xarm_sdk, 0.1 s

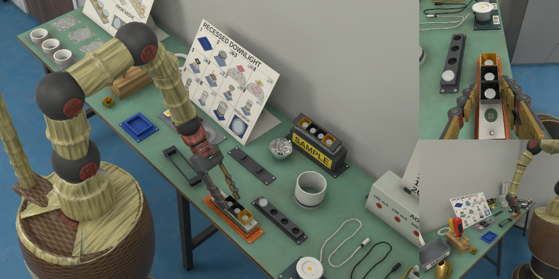R 361 -272 872, -16 -70 -69, -98 21 1, 43. Base. Camera -492 -838 2287, 54 40 -74, 59 -81 -1
arm.set_servo_cartesian([360.6, -272.0, 872.1, 178.8, -46.2, -101.4])
arm.set_gripper_position(275)
base.move(0.0, 0.0, 0.0)

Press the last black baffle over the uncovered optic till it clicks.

arm.set_servo_cartesian([360.1, -272.5, 871.7, 179.1, -46.0, -101.6])
arm.set_gripper_position(296)
base.move(0.1, -0.1, 0.0)
